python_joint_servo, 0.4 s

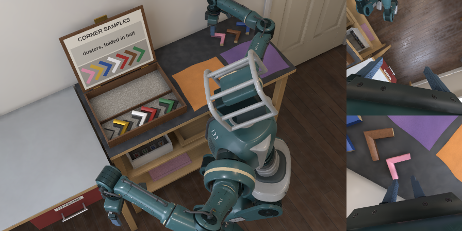R joints 76 109 -74 77 95 -93 -28, 225 -697 74, 2 1 -100, 4 100 1, 34. L joints -11 129 30 89 129 -103 18, 386 388 306, 0 0 -100, 0 100 0, 110. Torso joints 262. Base. Camera 39 806 1521, 17 -54 -83, -98 -19 -8
right.servo_j([1.324, 1.894, -1.291, 1.347, 1.651, -1.620, -0.491])
right.gripper.move(0.034)
left.servo_j([-0.193, 2.254, 0.523, 1.553, 2.255, -1.797, 0.316])
left.gripper.move(0.110)
torso.move(0.262)
base.move(0.000, 0.000, 0.000)

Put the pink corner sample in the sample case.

right.servo_j([1.311, 1.876, -1.291, 1.196, 1.643, -1.617, -0.628])
